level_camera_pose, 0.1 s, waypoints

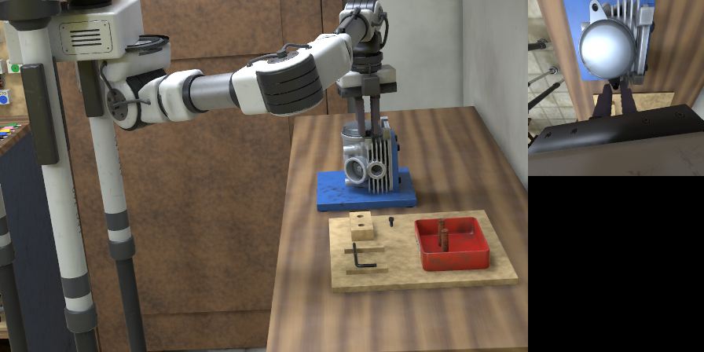R 170 499 1700, 0 100 0, 99 0 14, 16. Base. Camera 657, -3 32 95, 100 8 0
R542625675500600500599500514016 B500500500

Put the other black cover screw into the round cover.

R542623675500600499599500514016
